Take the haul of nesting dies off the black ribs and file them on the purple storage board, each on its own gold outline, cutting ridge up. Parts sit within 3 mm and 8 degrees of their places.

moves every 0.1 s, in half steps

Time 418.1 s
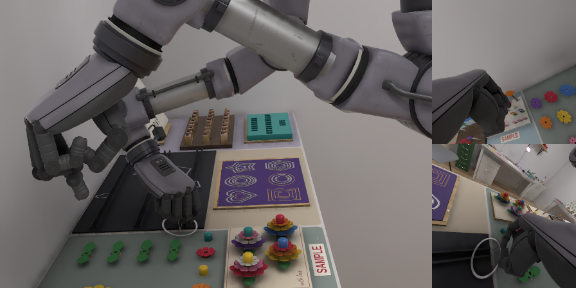C517 R475621515500600500579500439000t515538608i521549609m505544568r489541561l473539554e525541523 L462554393500600500599500512000t521456580i520453625m505456574r489460566l473463559e556541412

R499500516500492500500
R500500515500494500500
R501500511
R500502508
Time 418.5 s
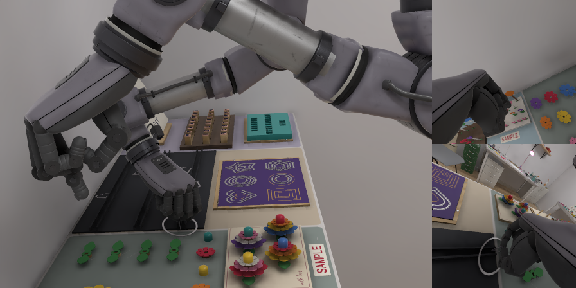C517 R475621518500600500581500442000t515538608i521549609m505544568r489541561l473539554e524541524 L462554393500600500599500512000t521456580i520453625m505456574r489460566l473463559e556541412

R500502506
hold
hold
hold
R500492500499502502500
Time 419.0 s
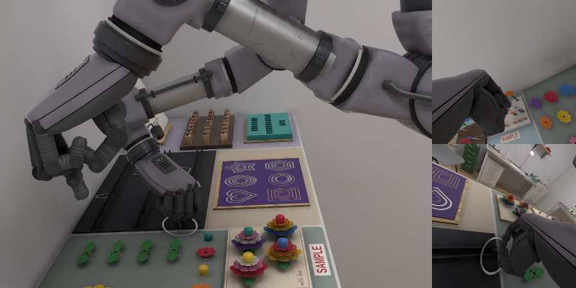C517 R475621518500600500581500442000t515538608i521549609m505544568r489541561l473539554e524541525 L462554393500600500599500512000t521456580i520453625m505456574r489460566l473463559e556541412

R499486502501506504500
R502482507502514507500
R501482509501522509500
R502484513502526513500
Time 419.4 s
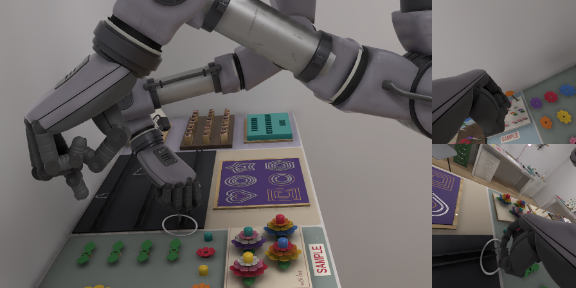C517 R475618519495600501575504434000t515538608i521549609m505544568r489541561l473539554e530541528 L462554393500600500599500512000t521456580i520453625m505456574r489460566l473463559e556541412

R501488517504530516500
R502492520504532516500
R502496521502532515500
R500498521502532515500
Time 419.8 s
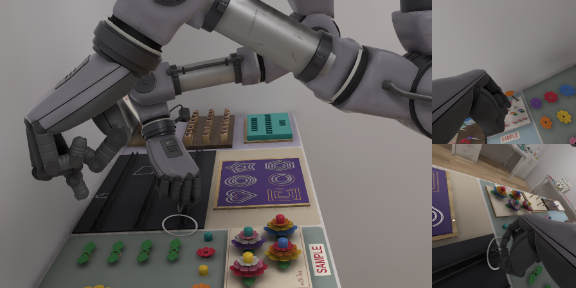C517 R474616524484599506556514419000t515538608i521549609m505544568r489541561l473539554e541541534 L462554393500600500599500512000t521456580i520453625m505456574r489460566l473463559e556541412

R502498521504532516500
R502500520504530516500
R502502520504530516500
R500502521504532516500
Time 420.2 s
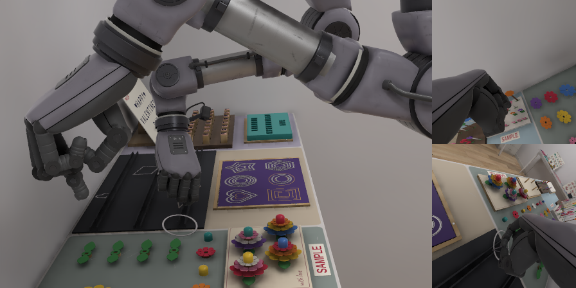C517 R474615528476596514533522408000t515538608i521549609m505544568r489541561l473539554e550539540 L462554393500600500599500512000t521456580i520453625m505456574r489460566l473463559e556541412

R500500521504532516500
R502500520504532516500
R502502520504530516500
R500504519504530516500
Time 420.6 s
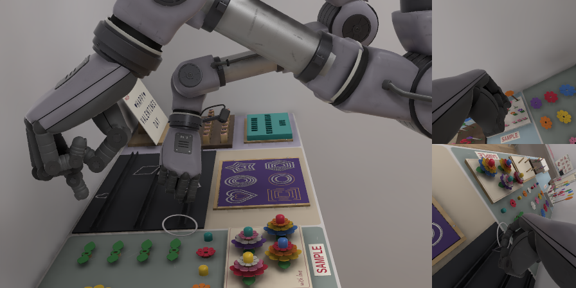C517 R474616533469592523507526404000t515538608i521549609m505544568r489541561l473539554e559537542 L462554393500600500599500512000t521456580i520453625m505456574r489460566l473463559e556541412

R499502516504532516500
R502502515504532516500
R502504515504530516500t501503498
R502506515504532516500m500500499r500501499
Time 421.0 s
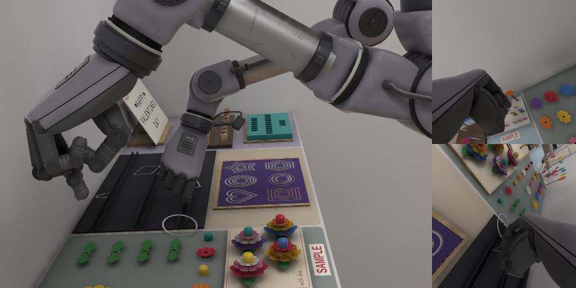C517 R474616537466588533480528406000t515539608i521550609m505544568r489541561l473539554e566535541 L462554393500600500599500512000t521456580i520453625m505456574r489460566l473463559e556541412

R502506513504530516500t501504498m500500498r500501498l500500499
R501506511504528514500i500497498r500501498l500501498
R499508510505524512500t501503499i500497499m500501498r500500498
R500510506503518509500t501502499i500498499r500500499
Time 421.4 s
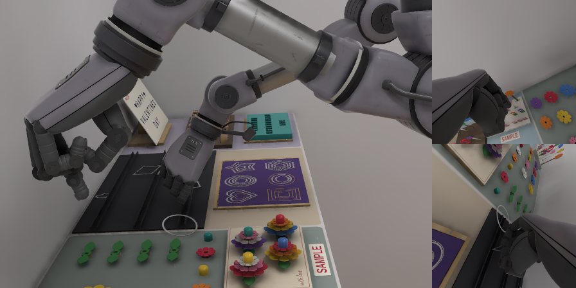C517 R474617541465583543458527414000t515540607i521550609m505544566r488542558l472540553e570533536 L462554393500600500599500512000t521456580i520453625m505456574r489460566l473463559e556541412

R501510504502512507500
R501510502t501501500m500499501r500500501l500499501
R499506502m500499502
R500504500r500499502l500499502
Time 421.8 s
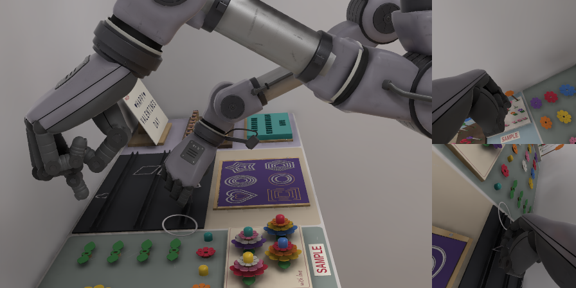C517 R474619541465582546452526416000t515539608i521550609m505544566r488542559l473539553e571533535 L462554393500600500599500512000t521456580i520453625m505456574r489460566l473463559e556541412

R500502500m500500502
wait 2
Rt500501500i500499500
Rt500501500i500499500m500500499
Rt500499500i500501500
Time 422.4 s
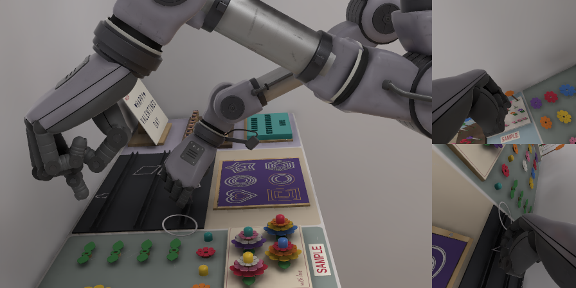C517 R474619541465582546452526416000t515539608i521550610m505544567r489541560l473539555e570534535 L462554393500600500599500512000t521456580i520453625m505456574r489460566l473463559e556541412

hold
Rt500498500i500501500
Ri500502500
Rt500495500i500505500m500500501
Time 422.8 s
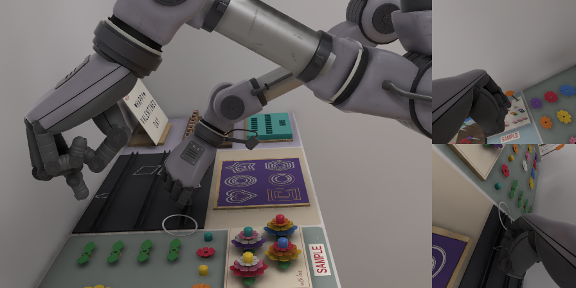C517 R474619541465582546452526416000t515536608i521552610m505544567r488541560l473539555e570534535 L462554393500600500599500512000t521456580i520453625m505456574r489460566l473463559e556541412

Rt501492500i501510499m500500504r500500503l500499502
Rt501494500i501508500m500500505r500499504l500499503
Rt500498500m500500505r500499504l500499504
Rt500501500i500502500r500500503
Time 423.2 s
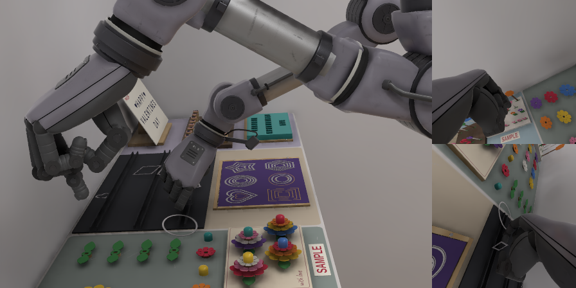C517 R474619541465582546452526416007t515530608i522561610m505544573r489540564l473537558e570534535 L462554393500600500599500512000t521456580i520453625m505456574r489460566l473463559e556541412

Rm500500502r500500502
hold
R499500498
R499500496
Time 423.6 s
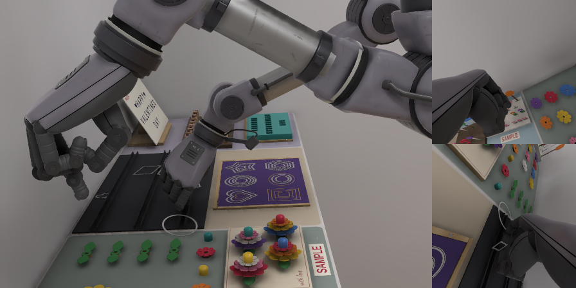C517 R474619541465582546452526416006t516531608i522562609m505544574r489540566l473537559e570534535 L462554393500600500599500512000t521456580i520453625m505456574r489460566l473463559e556541412

R500500494
hold
hold
R500498500
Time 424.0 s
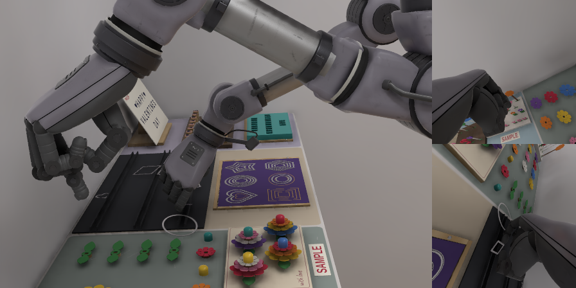C517 R474619540465582546452526416006t516531608i522562609m505544574r489540566l473537559e570534534 L462554393500600500599500512000t521456580i520453625m505456574r489460566l473463559e556541412

hold
R500500500
hold
R500500500500502500500t500497500i500502500
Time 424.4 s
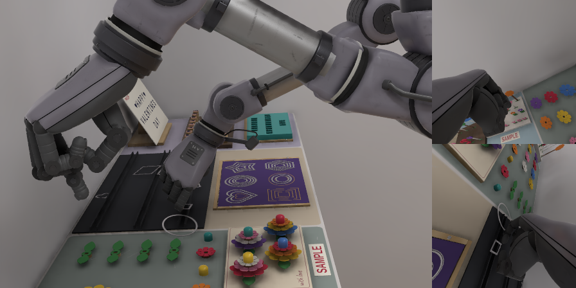C517 R474619540465582546452526416006t516531608i522562609m505544574r489540566l473537559e570534534 L462554393500600500599500512000t521456580i520453625m505456574r489460566l473463559e556541412

R500500500498510499500t500494500i501506500
R498498499494520498500t500494500
R498496499490532499500
R498496501486546498500
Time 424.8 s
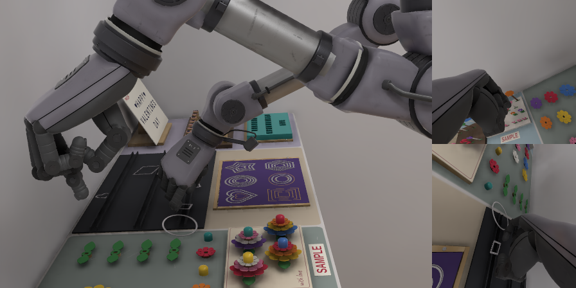C517 R474619541475585547437523426015t515525608i523568609m505544574r489540566l473537559e570534532 L462554393500600500599500512000t521456580i520453625m505456574r489460566l473463559e556541412

R498498501484556499500
R495496503480564502500
R499496504480568504500
R499498504479568506500
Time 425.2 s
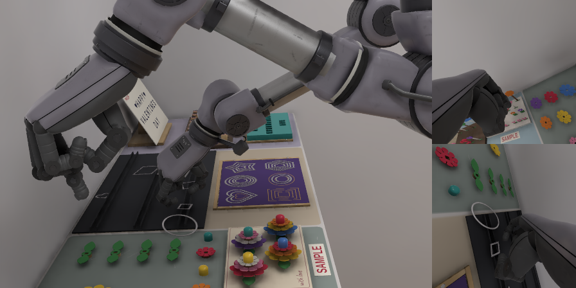C517 R475618541496591540408513462015t515525608i523568609m505544574r489540566l473537559e569534528 L462554393500600500599500512000t521456580i520453625m505456574r489460566l473463559e556541412

R499498502481568509500
R501498504484566510500
R501500504486566512500
R501500504485564514500
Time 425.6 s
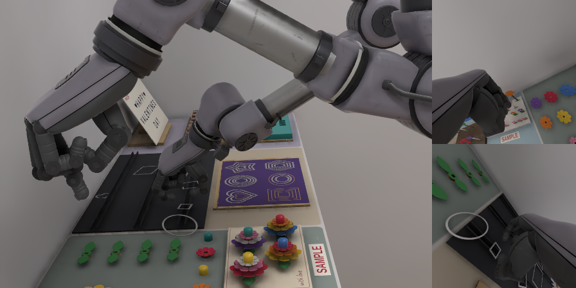C517 R475618541505596528401503510015t515525608i523568609m505544574r489540566l473537559e568535526 L462554393500600500599500512000t521456580i520453625m505456574r489460566l473463559e556541412

R501500502488556513500
R501500502492546512500
R501500502495534509500
R503500503498522506500
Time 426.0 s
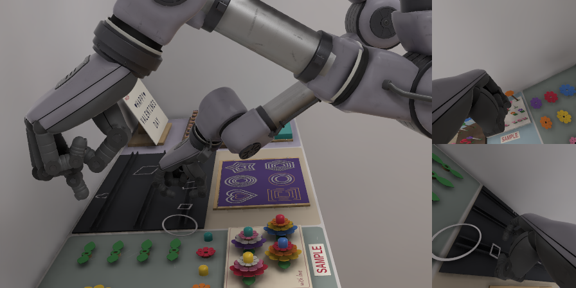C517 R475618542505598521409496540015t515525608i523568609m505544574r489540566l473537559e567535524 L462554393500600500599500512000t521456580i520453625m505456574r489460566l473463559e556541412

R502500501499510504500
hold
hold
hold
R500508500501498498500
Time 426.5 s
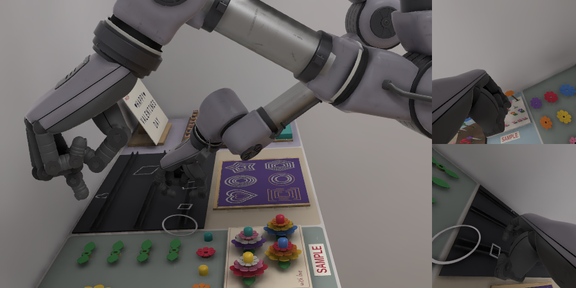C517 R476618542505598520410496543015t515525608i523568609m505544574r489540566l473537559e567535523 L462554393500600500599500512000t521456580i520453625m505456574r489460566l473463559e556541412

R500518500
R500520500
R501518498
R500514500
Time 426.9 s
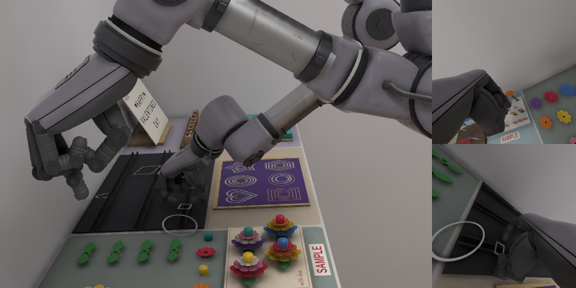C517 R476622542505598520409496542015t515525608i523568609m505544574r489540566l473537559e566536524 L462554393500600500599500512000t521456580i520453625m505456574r489460566l473463559e556541412

R500510500
hold
R500502500
Rt500502500i500499500
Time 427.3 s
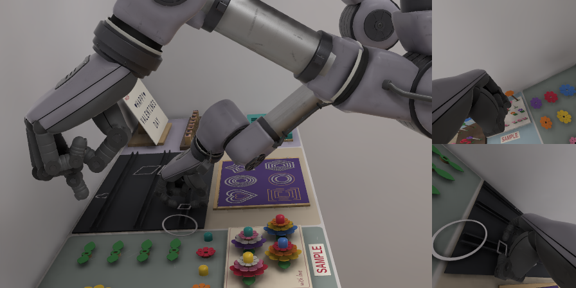C517 R476624542505598520409496542015t515525608i523568609m505544574r489540566l473537559e565536524 L462554393500600500599500512000t521456580i520453625m505456574r489460566l473463559e556541412

Rt500505500i500495500
hold
Ri500495500
Rt500497500i500499500
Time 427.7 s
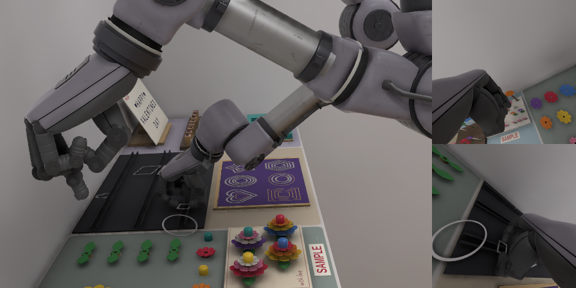C517 R476624542505598520409496542010t515528609i522564610m505544574r489540566l473537559e565536524 L462554393500600500599500512000t521456580i520453625m505456574r489460566l473463559e556541412

Rt501500499i500497499m500500499r500500499l500500499
Rt501502498i500497498m500500497r500500497l500500497
Rt501504499i500496498
Rm500500497r500500497l500500497
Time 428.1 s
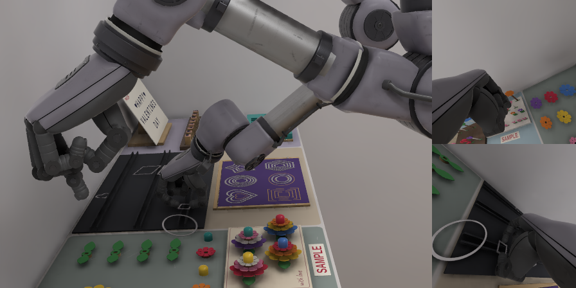C517 R476624542505598520409496542011t516527608i522562609m505544571r489540563l473537556e565536524 L462554393500600500599500512000t521456580i520453625m505456574r489460566l473463559e556541412

Rt500505499m500500497r500500497l500500498
Rm500500497l500500498
R500498500m500500497r500500497l500501498
R500490500
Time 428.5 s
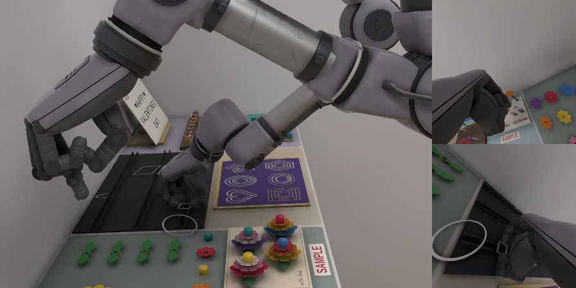C517 R476623542505598520409496542010t515528608i522563609m505544567r489540559l473538554e565536524 L462554393500600500599500512000t521456580i520453625m505456574r489460566l473463559e556541412

R502478501500496500500m500500497r500501498
R512468502498482501500t501503499i500497499m500501498l500501499
R524462505496466501500m500501500r500501500l500501500
R539464510494450500500m500500502r500501501l500500501
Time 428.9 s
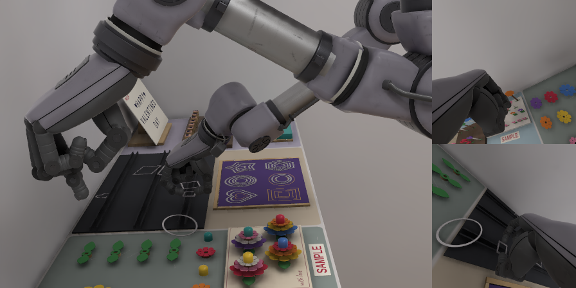C517 R479616542502598519403497525011t515528608i522563609m505545566r488541558l473539553e572533526 L462554393500600500599500512000t521456580i520453625m505456574r489460566l473463559e556541412

R545470512492438500500r500500502
R550478513492436500500l500500501
R550486513494438498500
R552492514494438498500
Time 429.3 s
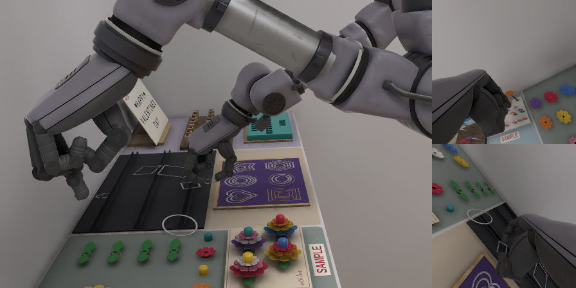C517 R490612545495599513403498478010t515528608i522562609m505544567r488541560l473539554e584525539 L462554393500600500599500512000t521456580i520453625m505456574r489460566l473463559e556541412

R559494514493434496500t501504499i500496499m500500499r500501499l500500499
R568498517492428493500t501505499r500501498
R574504517492424491500i500495498m500500498l500501499
R585514518492418491500t500505498l500501499
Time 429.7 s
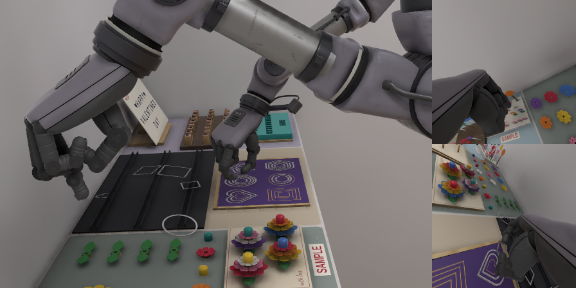C517 R505612548494600505429499430010t516528609i522562610m505544566r488542558l472539553e587514565 L462554393500600500599500512000t521456580i520453625m505456574r489460566l473463559e556541412

R588522519493418489500r500500499
R584530520495426490500
R576536519497440491500
R555534513498460493500
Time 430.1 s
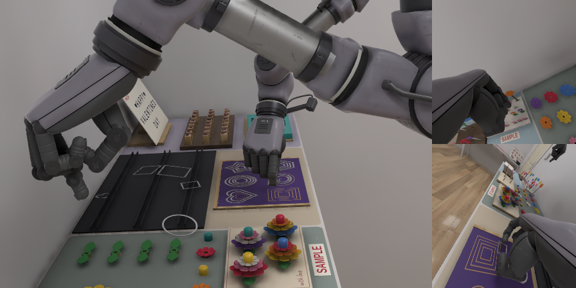C517 R523619552498600500472500404010t515528609i522562610m505544565r488542558l472540553e580509578 L462554393500600500599500512000t521456580i520453625m505456574r489460566l473463559e556541412

R533526508499478496500
R515514505499490496500
Rt501504499i499496499
Rt501503499i500497499m500500501r500500501l500499501
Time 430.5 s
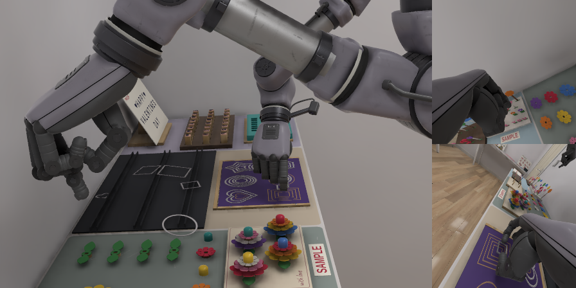C517 R526621552500600500479500402010t515528609i522562610m505544565r488542558l472540553e579510578 L462554393500600500599500512000t521456580i520453625m505456574r489460566l473463559e556541412

Rm500500502r500499502
Rl500499502
R502502501500502506500
R504504501498502512500
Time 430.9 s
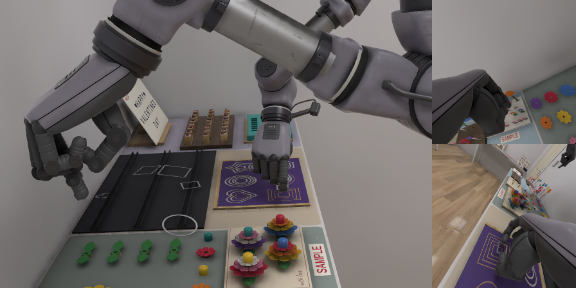C517 R526621552497600499478499402010t515528609i522562610m505544567r488541559l473538555e580510578 L462554393500600500599500512000t521456580i520453625m505456574r489460566l473463559e556541412

R506506502498502514500
R502504501500502515500
R502504501500502515500
R504506501498502512500
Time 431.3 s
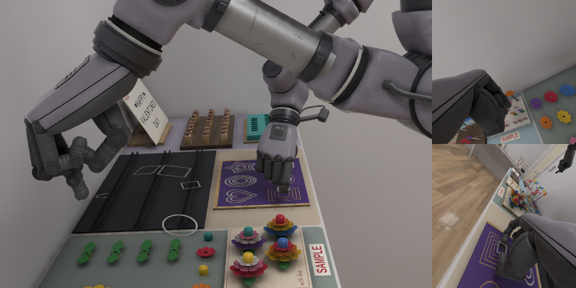C517 R526622552486599499477496403010t515528609i522562610m505544567r488541559l473538555e581509578 L462554393500600500599500512000t521456580i520453625m505456574r489460566l473463559e556541412

R503508503500502508500
R500510500
R500510500499500502500
R500508500t501502499m500500501r500500501
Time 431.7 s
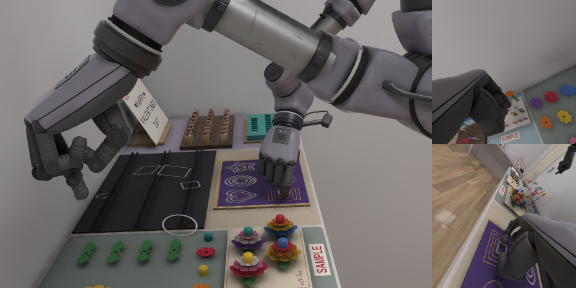C517 R526624553483599499476495403010t515528609i522562610m505544567r488541559l473538555e581509577 L462554393500600500599500512000t521456580i520453625m505456574r489460566l473463559e556541412

R500504500t500501500i500499500m500500501
Rt500499500i500501500m500500499r500500499
Rm500500499r500500499
Rt500498500i500502500
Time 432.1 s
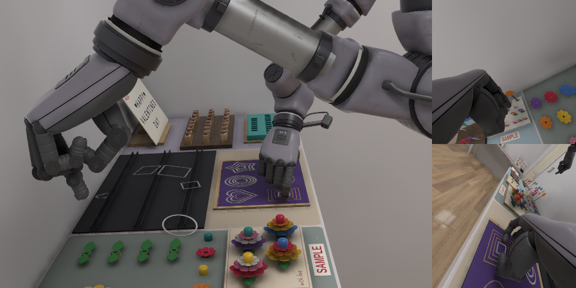C517 R526625553483599499476495403011t515527609i522563610m505544567r488541559l473538555e581510577 L462554393500600500599500512000t521456580i520453625m505456574r489460566l473463559e556541412

Rt500497500i500505500m500500503r500499503l500499502
Rt500498500m500499505r500499505l500499503
Rt500499500m500500505r500499505l500500504
Rt500501500i500500499m500500504l500500503
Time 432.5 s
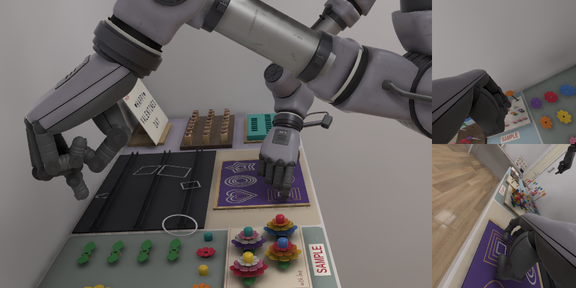C517 R526625553483599499476495403015t515525609i523568610m505544572r489540564l473538558e581510577 L462554393500600500599500512000t521456580i520453625m505456574r489460566l473463559e556541412

Rr500500502
hold
Rm500500501
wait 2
R500490500
R496478499
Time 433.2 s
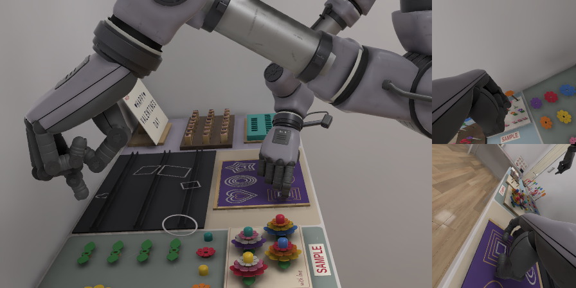C517 R526624553483599499476495403014t515526609i523567609m505544574r489540566l473538559e581509577 L462554393500600500599500512000t521456580i520453625m505456574r489460566l473463559e556541412

R476466490502494501500
R451462481502486499500t500501500i500499500
R422468468502478499500t500505500i499495500
R396478456502474499500t500508500i499492500
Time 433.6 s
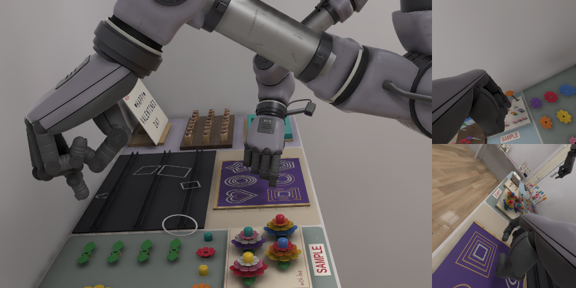C517 R516616549484599498486496401012t515528609i523565609m505544574r489540566l473538559e579510578 L462554393500600500599500512000t521456580i520453625m505456574r489460566l473463559e556541412

R384488450504474499500t500509500i499495500
R382496449504476499500t500501500i499495500
R380502448504478499500t500499499
R381508451504480499500t500500499i500497500
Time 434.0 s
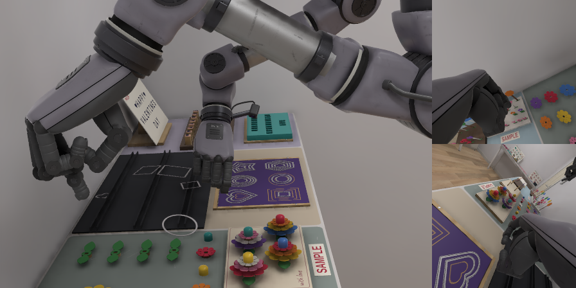C517 R490615537485599498505499400003t515533609i522558610m505544574r489540566l473538559e563528564 L462554393500600500599500512000t521456580i520453625m505456574r489460566l473463559e556541413

R398512458502484499500t500503500
R415512463502486499500t500501500i500498499
R443510474502490501500t501503499i500496498m500500497r500501498l500500498
R464508483t500499500i500500501m500500499r500500501l500500501
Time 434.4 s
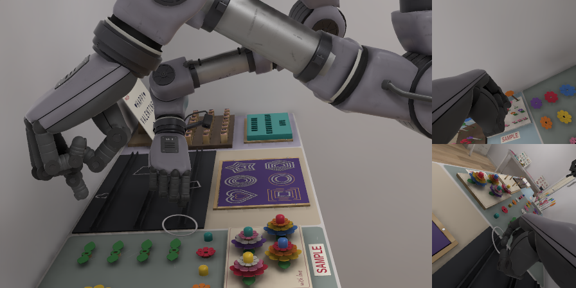C517 R471618529485599498516501401000t516535608i522555609m505544574r489540565l473538559e544538551 L462554393500600500599500512000t521456580i520453625m505456574r489460566l473463559e556541413

R483504493t500501500i500502501m500500501r500500501l500500501
R494502498500500500500l500500501
hold
hold
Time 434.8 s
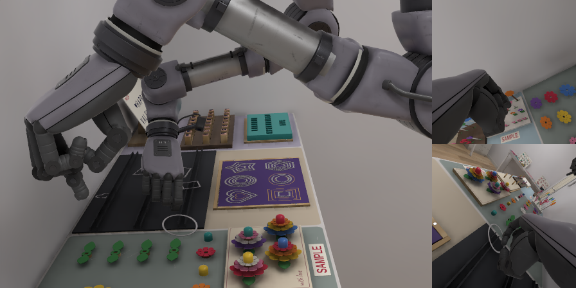C517 R469618528485599498516501401000t516536608i522557610m505544574r489540566l473538560e542538549 L462554393500600500599500512000t521456580i520453625m505456574r489460566l473463559e556541412

R500506500502500501500
R498514499
R498516499
R499514502
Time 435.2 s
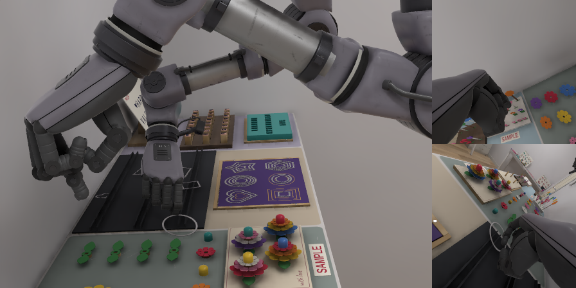C517 R468621528485599499516502401000t516536608i522557610m505544574r489540566l473538560e541539548 L462554393500600500599500512000t521456580i520453625m505456574r489460566l473463559e556541412

R501512502
R502510501
R502508501
R500506500
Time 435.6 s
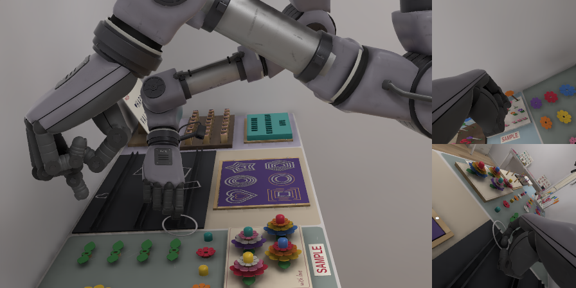C517 R469623529485599499516502401000t516536608i522557610m505544574r489540566l473538560e540539548 L462554393500600500599500512000t521456580i520453625m505456574r489460566l473463559e556541412

hold
hold
Rt500501500i500498500
Rt500505500i500495500
hold
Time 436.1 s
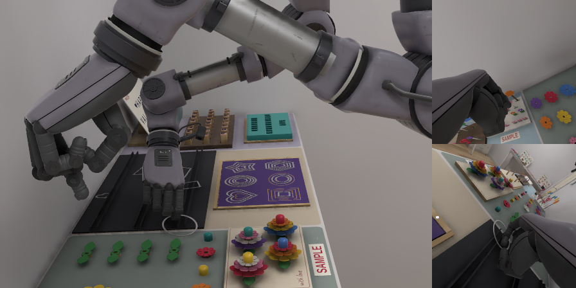C517 R469623529485599499516502401000t516537608i522555610m505544574r489540566l473538560e540539547 L462554393500600500599500512000t521456580i520453625m505456574r489460566l473463559e556541412

Ri500495500
Rt500503500
Rt500500499i500498498m500500499
Rt501503498i500496497m500500497r500500497l500500498
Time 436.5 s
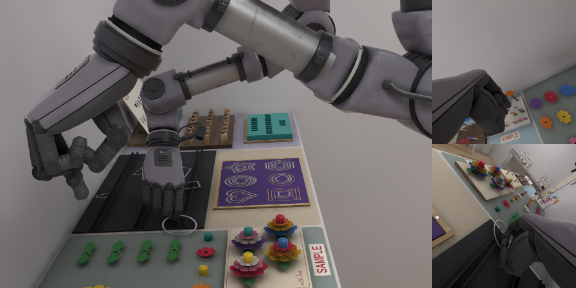C517 R469623529485599499516502401000t515540609i521552611m505544574r489540566l473538560e540539547 L462554393500600500599500512000t521456580i520453625m505456574r489460566l473463559e556541412

hold
Rt501504498m500500497r500500497l500500497
Rm500500497r500500497
R500490500m500500497r500500497l500500498
